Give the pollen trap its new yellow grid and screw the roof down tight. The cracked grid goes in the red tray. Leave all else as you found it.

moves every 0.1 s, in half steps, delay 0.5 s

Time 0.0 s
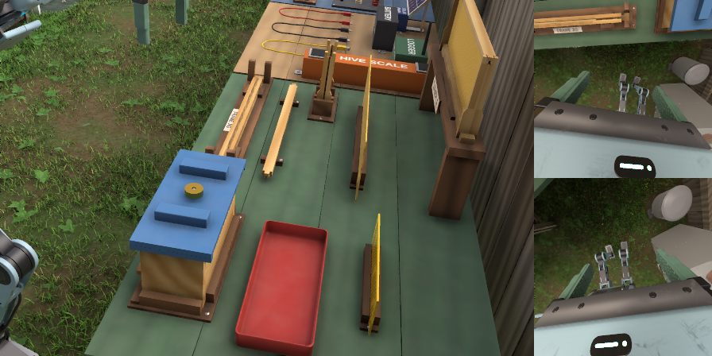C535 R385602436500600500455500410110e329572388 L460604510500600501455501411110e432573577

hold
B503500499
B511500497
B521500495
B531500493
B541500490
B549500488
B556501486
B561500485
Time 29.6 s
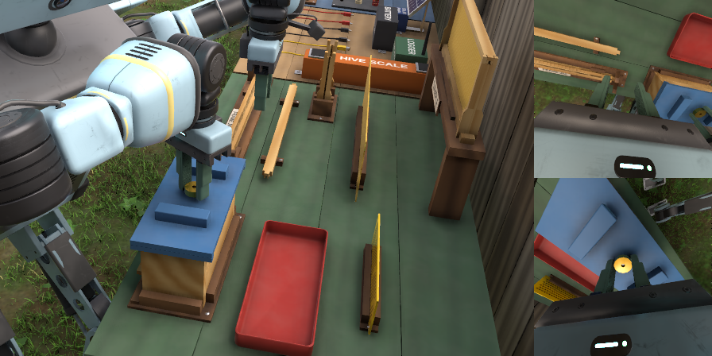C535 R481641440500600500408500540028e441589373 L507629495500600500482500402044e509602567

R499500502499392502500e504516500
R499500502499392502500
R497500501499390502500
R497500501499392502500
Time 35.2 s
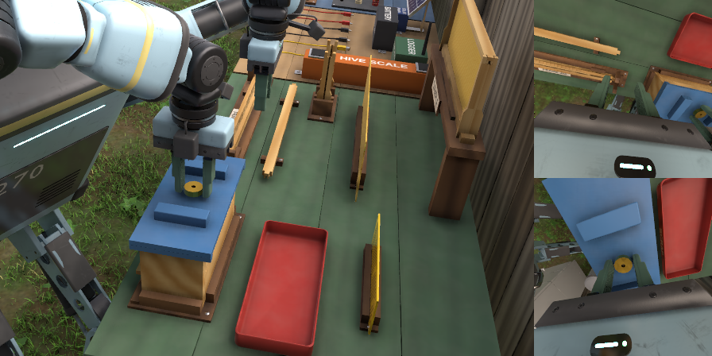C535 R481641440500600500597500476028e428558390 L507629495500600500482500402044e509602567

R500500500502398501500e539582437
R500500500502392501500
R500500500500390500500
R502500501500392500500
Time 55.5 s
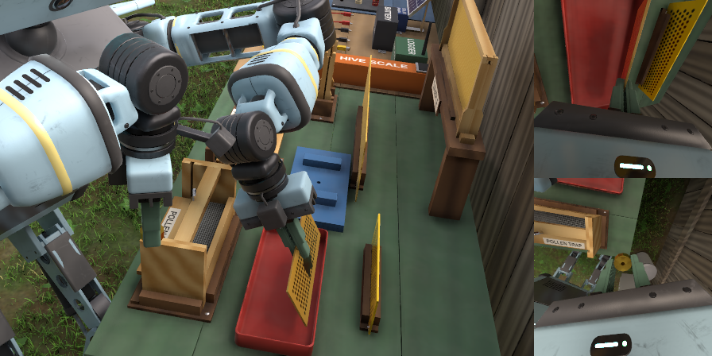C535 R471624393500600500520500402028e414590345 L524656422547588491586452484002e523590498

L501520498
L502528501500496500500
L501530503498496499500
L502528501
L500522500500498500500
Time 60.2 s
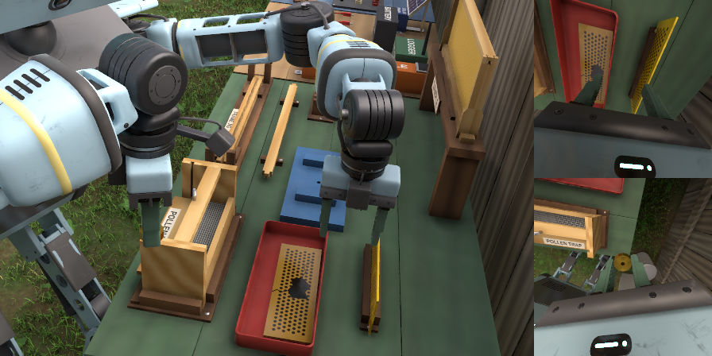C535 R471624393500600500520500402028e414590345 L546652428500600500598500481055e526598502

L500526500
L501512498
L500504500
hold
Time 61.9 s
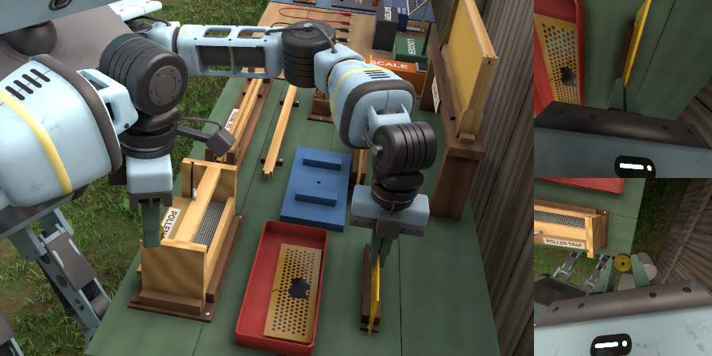C535 R471624393500600500520500402028e414590345 L555662427500600500598500482002e526603498

L412452515
L405454516502500501500
L403454515504500502500
L403454515504500502500e489462512
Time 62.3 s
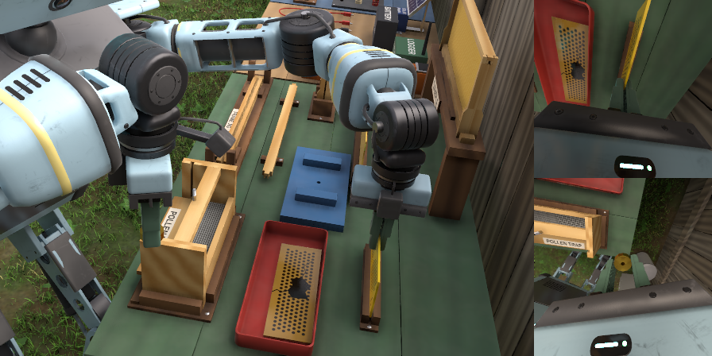C535 R471624393500600500520500402028e414590345 L549650428500600500598500482002e525597501

L403454515504500500500e486460508
L403452515e485462503
L403456515504500502500e485464499
L400462516
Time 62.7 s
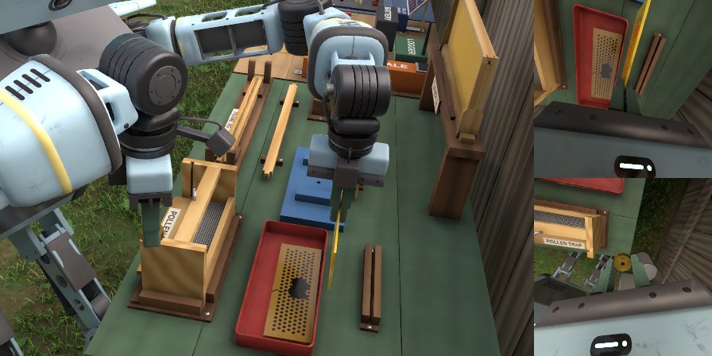C535 R471624393500600500520500402028e414590345 L529639431501600502598499482002e524590507

L397472517502500501500
L396488518
L397500517e484474484
L410506515e483476481
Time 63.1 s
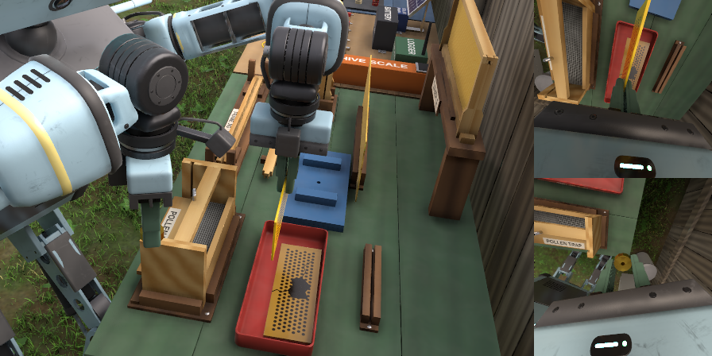C535 R471624393500600500520500402028e414590345 L510630434502600503598499482002e521581508

L427506512e491490479
L450504509e500506479
L472502505e504512484
L487502502
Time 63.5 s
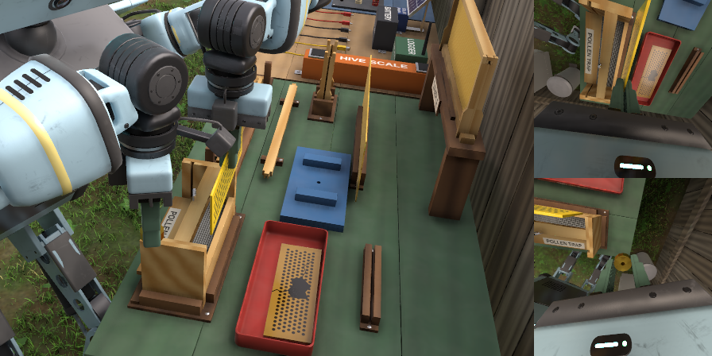C535 R471624393500600500520500402028e414590345 L485626438502600505598499482002e518575505

hold
L498500499
hold
hold
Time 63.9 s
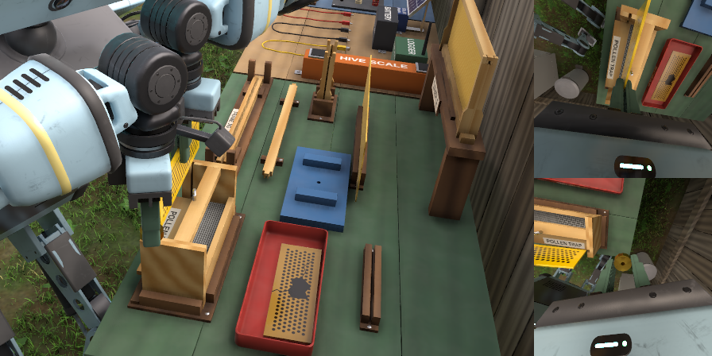C535 R471624393500600500520500402028e414590345 L474627441501600505598500482002e517575501

hold
hold
L501512503
L500524504
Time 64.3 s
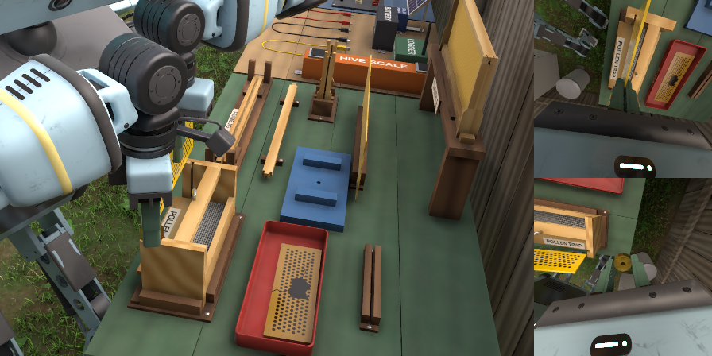C535 R471624393500600500520500402028e414590345 L473627441501600505598500482002e517575501

L500528504
L500524500
L500518496
L499512493
L499508497496500500500
L500508500493500501500
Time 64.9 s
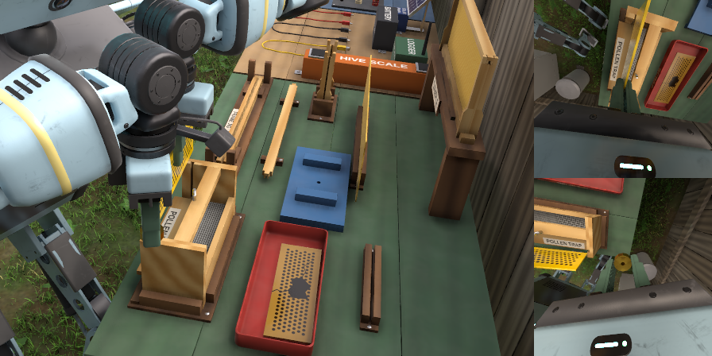C535 R471624393500600500520500402028e414590345 L473630441501600505598500482002e518577501

L500512500492500502500
L500516500493500501500
L500520500
L500520500
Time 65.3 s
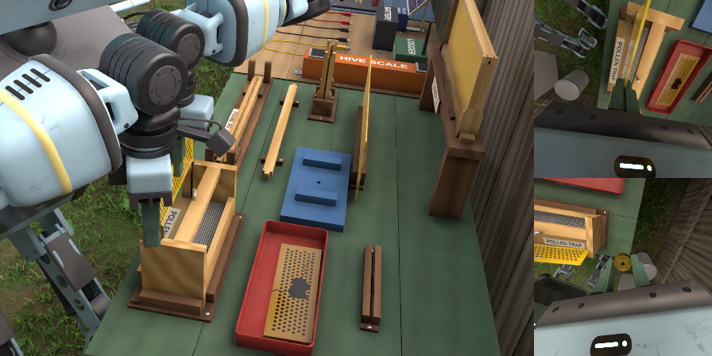C535 R471624393500600500520500402028e414590345 L473634441501600504598500482002e518578500

L500514500
hold
hold
hold
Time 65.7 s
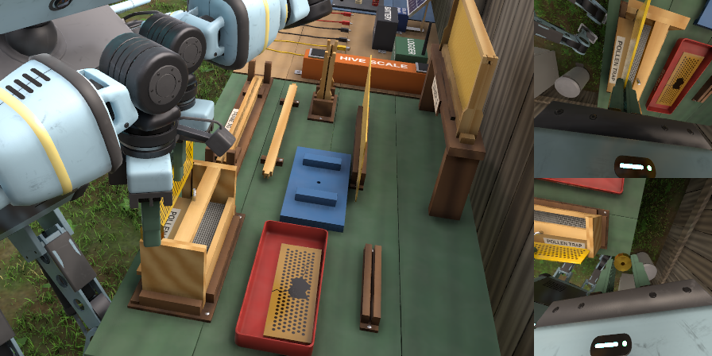C535 R471624393500600500520500402028e414590345 L473637441501600500598499482002e520580502

L500506500
L500516500
L500532500
L501544498e506514494
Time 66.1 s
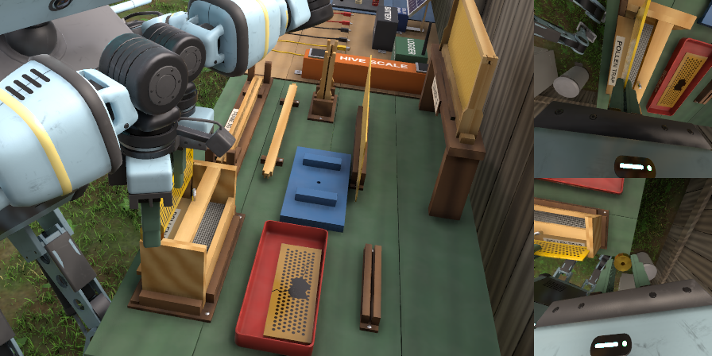C535 R471624393500600500520500402028e414590345 L473639441501600500598499482002e520581502

L501546498
L500538500
L500528500
L501518498
hold
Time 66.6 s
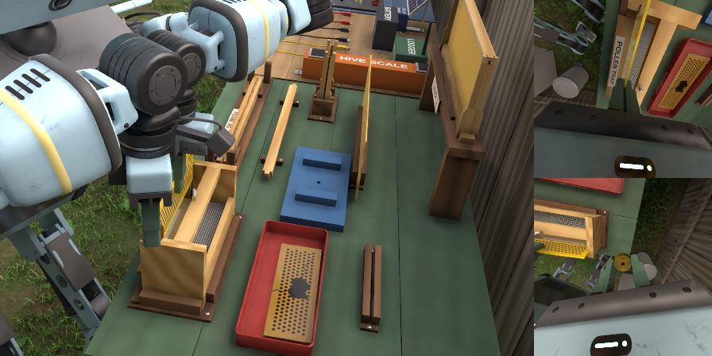C535 R471624393500600500520500402028e414590345 L473644441501600499598499482002e521584501

hold
L500502500500500500513
hold
hold
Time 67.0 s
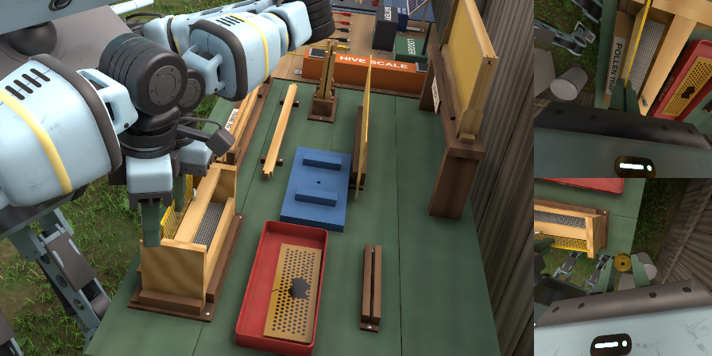C535 R471624393500600500520500402028e414590345 L473652441501600500598499482002e522587500

hold
L500498500
L500488500
L500476500
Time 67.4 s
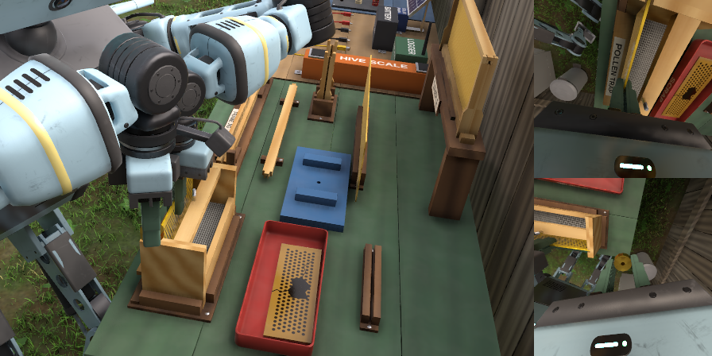C535 R471624393500600500520500402028e414590345 L473653441500600500598500482013e522587500

L500458500
L502442501
L507442508500504500500
L517452519500512500500
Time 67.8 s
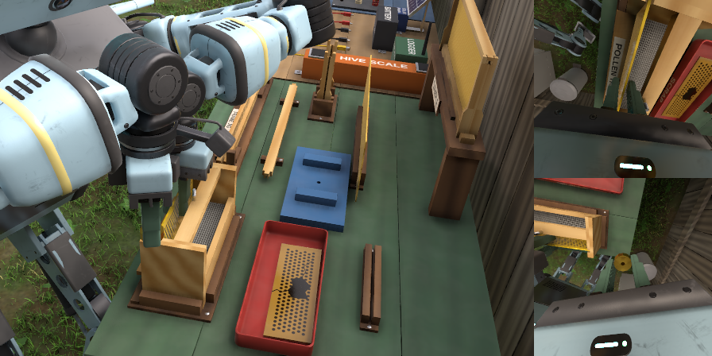C535 R471624393500600500520500402028e414590345 L473652441500600500598499482015e522587500

L534472534500522500500e508502557
L548490549500532500500e512516575
L563498564500542500500
L572500573500546500500
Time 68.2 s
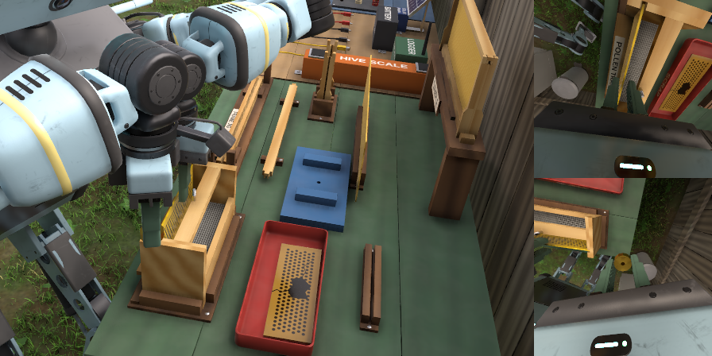C535 R471624393500600500520500402028e414590345 L473642442501600499598499482015e521583503

L576502578501548498500
L576502578501552498500e489542603
L574508577503552499500e482540604
L574514577501550498500
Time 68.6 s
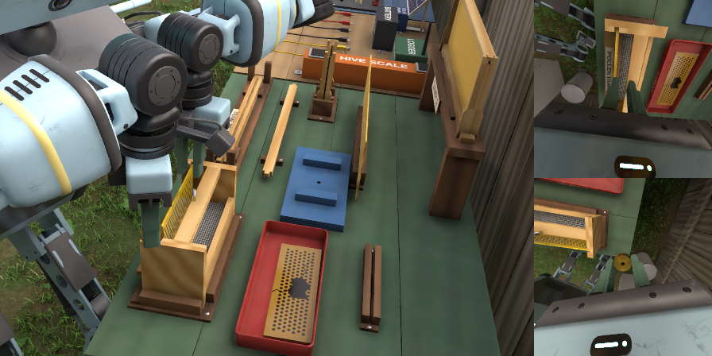C535 R471624393500600500520500402028e414590345 L482637450500600499593500463015e523586519

L575522575501550498500
L575530575501550498500
L570538572501548498500
L569544570501546498500
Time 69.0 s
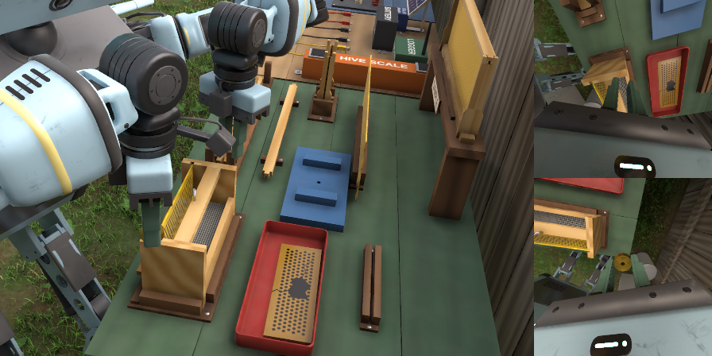C535 R471624393500600500520500402028e414589345 L498637467500600499572499431015e521596543

L570548568501546498500
L569550570501546498500
L564548567501544498500
L561544563501542498500
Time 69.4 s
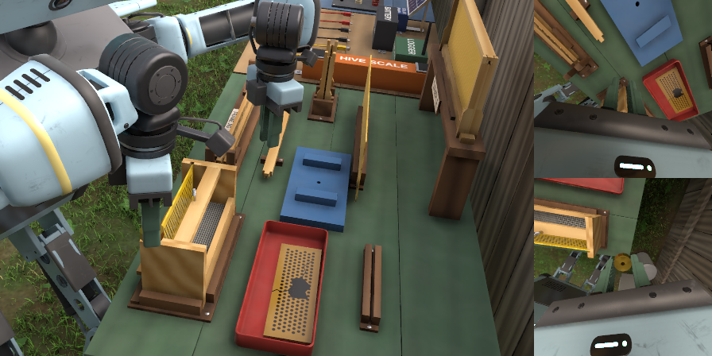C535 R471624393500600500520500402028e414590345 L514643484500600499542499409015e514607561

L552538551501536498500
L541530541501528498500
L529520527501518498500
L516510516500510500500
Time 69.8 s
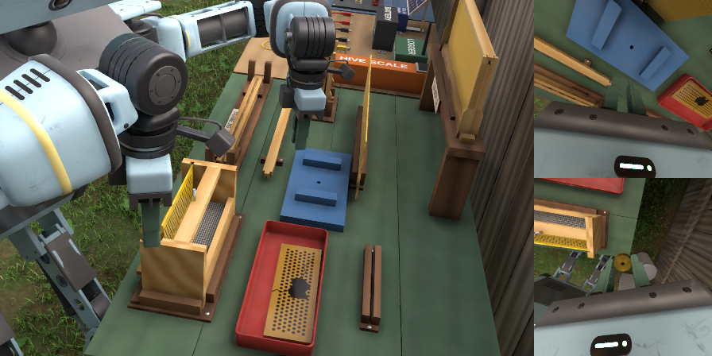C535 R471624393500600500520500402028e414590345 L529654499499600499509499400015e505613573

L506504506500506500500
L502502501
hold
hold
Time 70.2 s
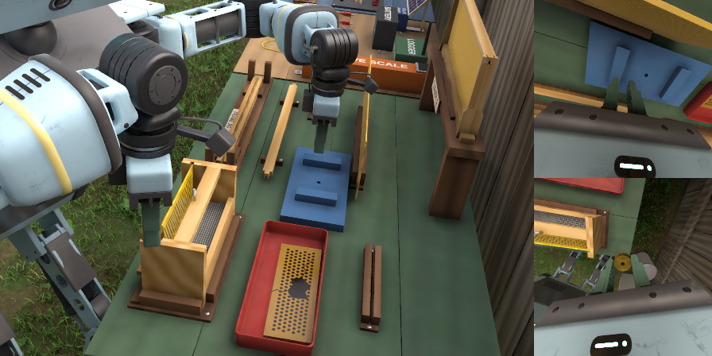C535 R471624393500600500520500402028e414590345 L540661510500600500485500401015e501614576

hold
L500508500500500500529
L500518500
L500530500
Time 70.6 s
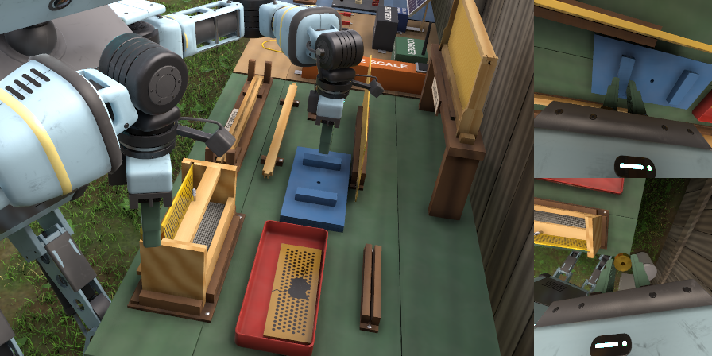C535 R471624393500600500520500402028e414590345 L541662511500600500481500402015e501615577

L500538500
L500534500
L500524500
L500512500
hold
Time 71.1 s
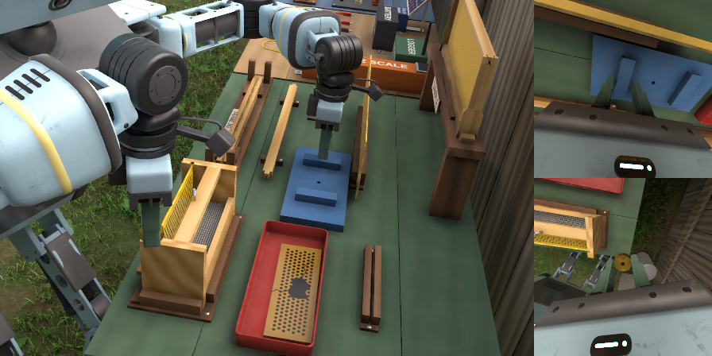C535 R471624393500600500520500402028e414590345 L541666511500600500481500402044e501615577

hold
L500500500500500500460
L500500500500500500460
L500500500500500500460
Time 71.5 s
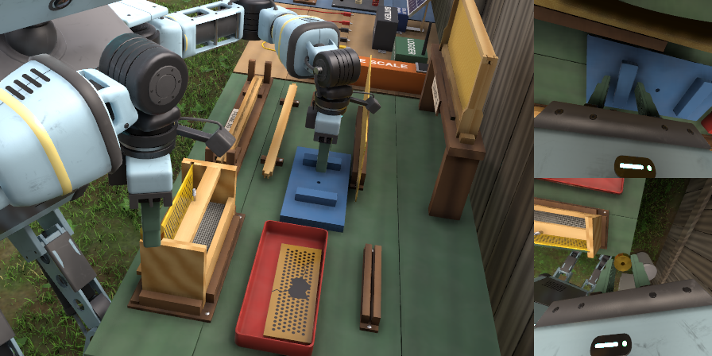C535 R471624393500600500520500402028e414590345 L541672511500600500481500402044e501616577

L500500500500500500471
hold
hold
L500498500
L500490500
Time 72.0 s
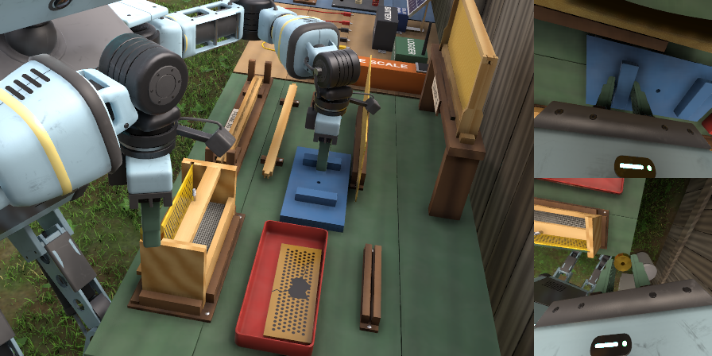C535 R471624393500600500520500402028e414590345 L541672511500600500481500402024e501616577

L500478500
L497456496
L493438492
L479428480
L463424464
Re499500502 L449424452e524480477
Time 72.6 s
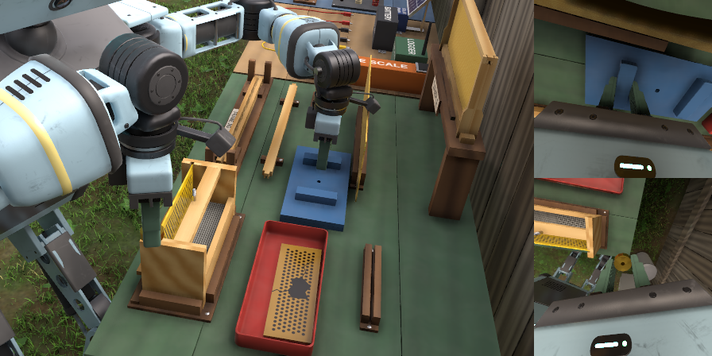C535 R471624393500600500520500402028e414590345 L541670511500600500481500402024e501615577

L443426446
L440424442
L439430441
L436444438
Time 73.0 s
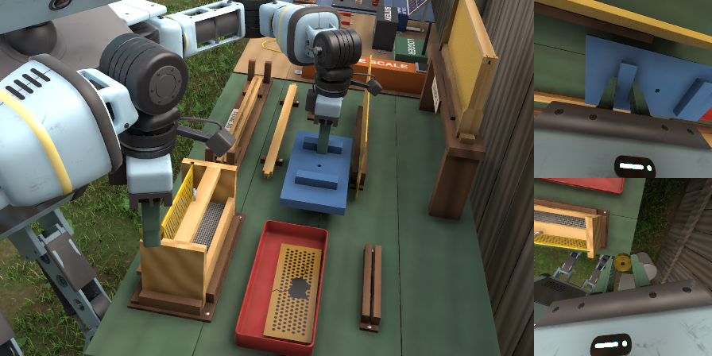C535 R471624393500600500520500402028e414589345 L538657508500600500481500402024e503614575

L434456434
L431472430
L426490427e532464433
L423500424e531464426
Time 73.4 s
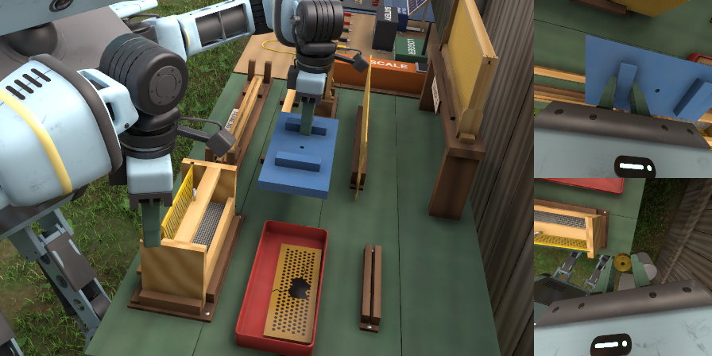C535 R471624393500600500520500402028e414589345 L526641496500600500481500402024e510608566

L423504424e529466418
L425508425e526470411
L428508428e519468408
L436506438
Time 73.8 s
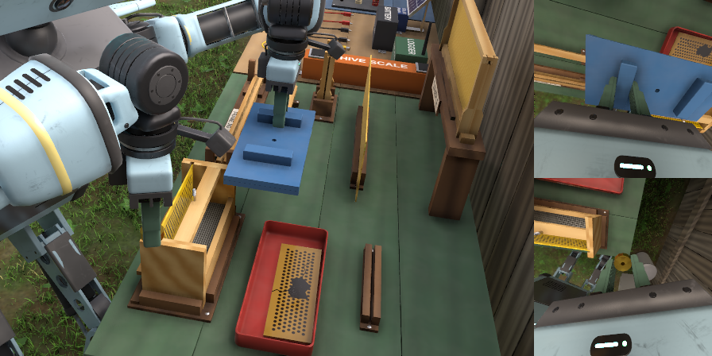C535 R471624393500600500520500402028e414589345 L511633482501600500482501402024e518600552

L448506449498500504500
L465504465
L479502480
L491500491
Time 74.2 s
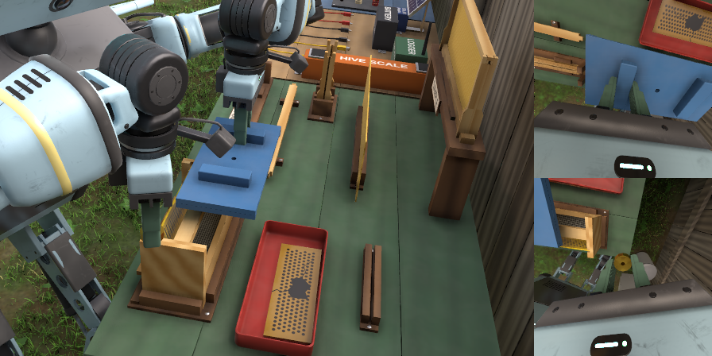C535 R471624393500600500520500402028e414589345 L494634466501600501482501402024e523592532

L497500496
hold
L500500500498500499500
hold
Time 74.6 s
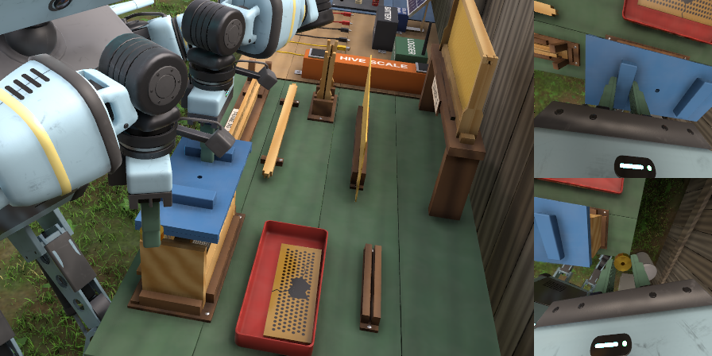C535 R471624393500600500520500402028e414589345 L484635456499600500482500402024e524590521

L500498500
hold
hold
L500506500
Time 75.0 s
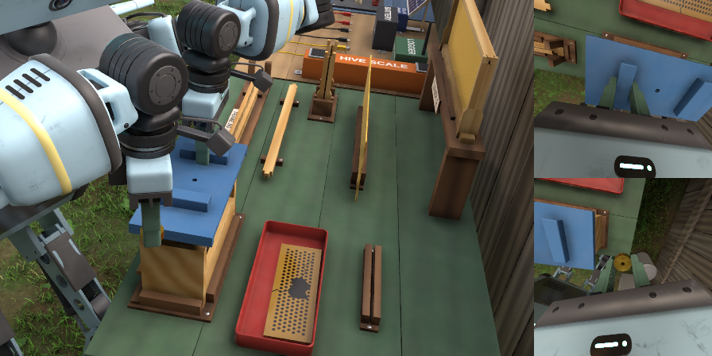C535 R471624393500600500520500402028e414589345 L484635455500600500482500402024e524590520

L498516499
L500524500
L500528500
L500526500e502508501
L500522500e501504503
L500510500
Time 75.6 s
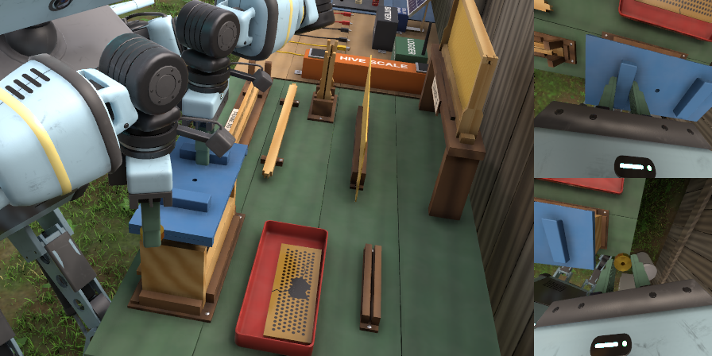C535 R471624393500600500520500402028e414589345 L483636455500600500482500402024e525591520

L500502500
hold
hold
L500502500500500500521
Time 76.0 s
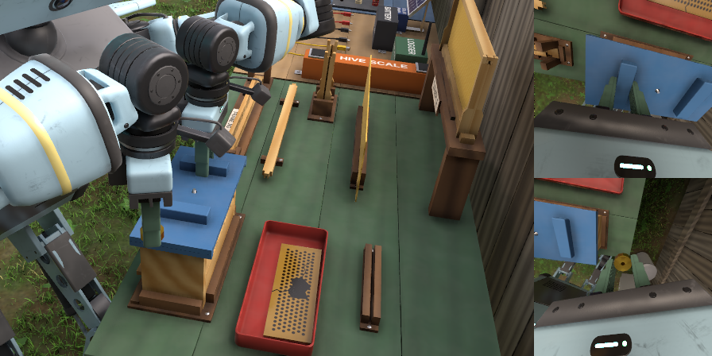C535 R471624393500600500520500402028e414589345 L483642455500600500482500402024e525593520

hold
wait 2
L501496503
L501486503
R500500504 L501470503
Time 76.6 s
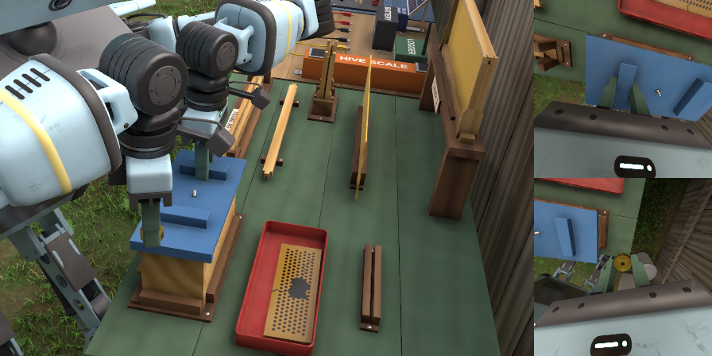C535 R471624393500600500520500402028e414589345 L483643455500600500482500402033e525593520

R502500513500498500500 L501454507
R505502528500496500500 L503454524
R509504546500494500500 L509468550
R514508567500490500500 L515480577e487506586
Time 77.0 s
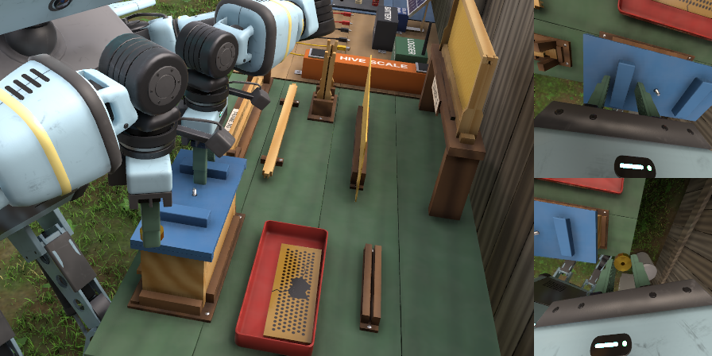C535 R471624393500600500520500402028e414589345 L484641455500600500482500402045e525592520

R517510582500488500500 L518486596e479516609
R518510592500486500500 L519488606e470528618
R518510596500486500500 L519488606e460536619
R518510596500484500500 L519488599e452536608
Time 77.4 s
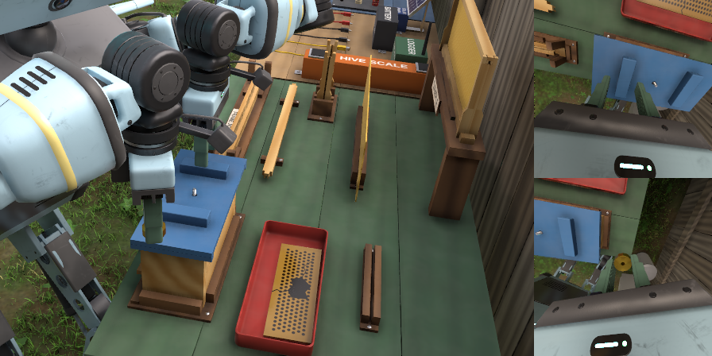C535 R472624397500600500522500402028e418589347 L484633459500600500482500402045e524590527

R519510595500486500500 L516490587
R517512582501488498500 L513492564
R513520564501490498500 L507494541
R509530542500494500500 L503496520
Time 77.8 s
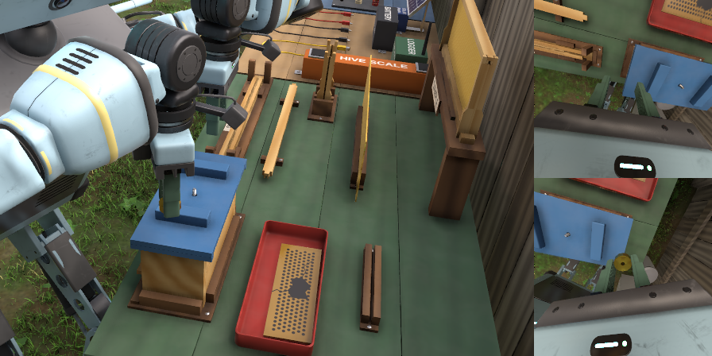C535 R476627419500600500533500405028e430587359 L489630483500600499482499402045e517595552

R506538519502496501500
R502536505 L502500501
R498528499
R498522499
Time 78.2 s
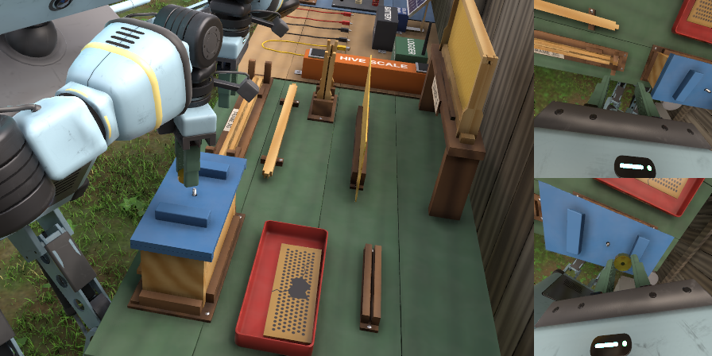C535 R480630437500600500542500409028e440588371 L491628498499600499482499402045e509602567

R500516500
R499516497
hold
hold
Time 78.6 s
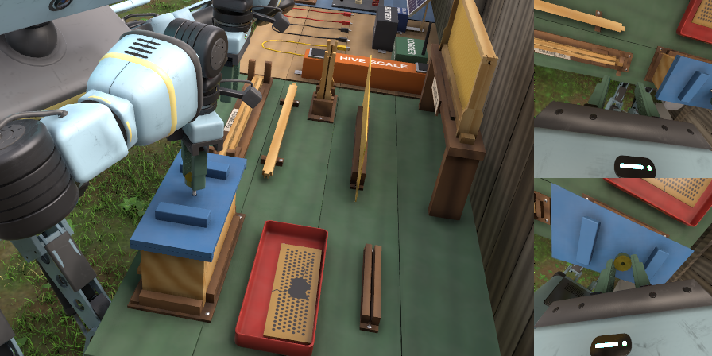C535 R480637439500600500543500410028e442592373 L492628499499600500482500402045e508602568

hold
R499502497500546500500
R499502497500592500500e493478501
R499502497500608500500
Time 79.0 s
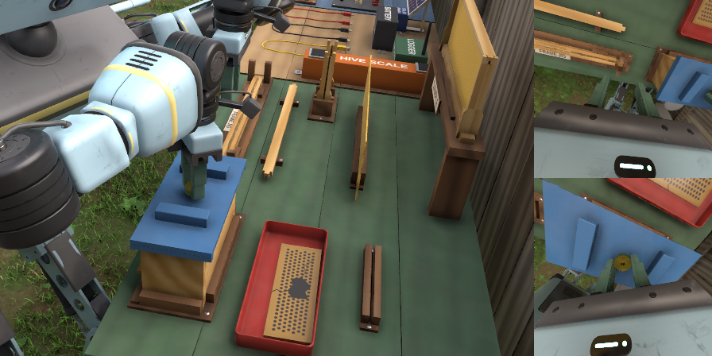C535 R480640440500600501543500410028e442593372 L492628499499600500482500402045e508602568

R499502497500610500500
R499502497499610502500e491472504
R499502497499610502500
R500502496500610500500
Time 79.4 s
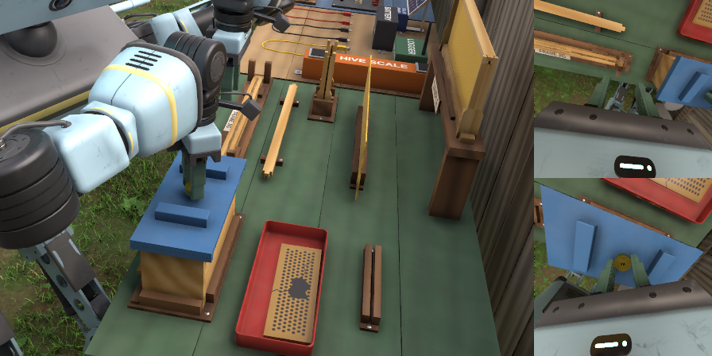C535 R480640440500600501521501402028e441591372 L492628499499600500482500402045e508602568

R500502496500610500500e489468508
R499502497500612500500
R499502497499612502500
R497502496499610502500e487466511
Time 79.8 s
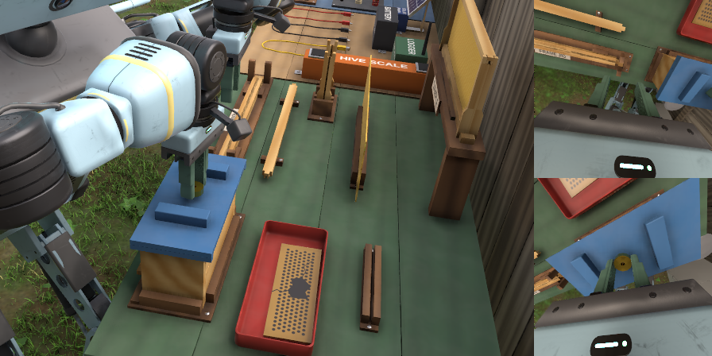C535 R480640440500600500443500418028e440585373 L492628499499600500482500402045e508602568

R497502496500608500500
R497502496499610502500
R497502496499610502500
R496502498499610502500e483460523
